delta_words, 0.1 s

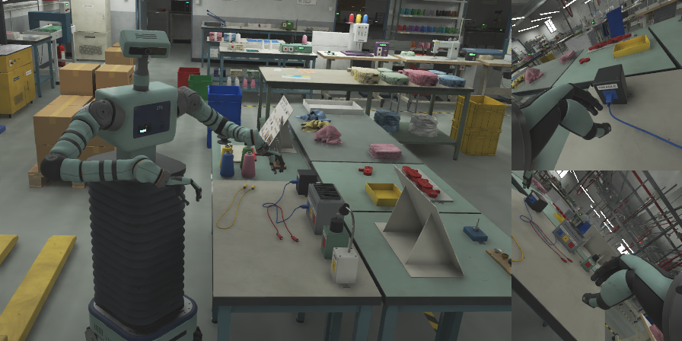R -181 714 1616, 42 90 4, 89 -42 16, 25, tips 12 21 104, 18 59 105, 4 58 105. L 148 805 2205, 26 93 -26, -75 3 -66, 25, tips 12 -20 104, 18 -58 105, 3 -58 105. Base. Camera 914, 2 34 94, 100 -5 0

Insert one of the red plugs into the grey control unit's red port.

R right 0 tipaway 0 close 1t501499500i500500500m500501500 L left 3 near 8 tipaway 9 cw 5 tipright 6 open 1t500500500i499500500m500500500 B500500500
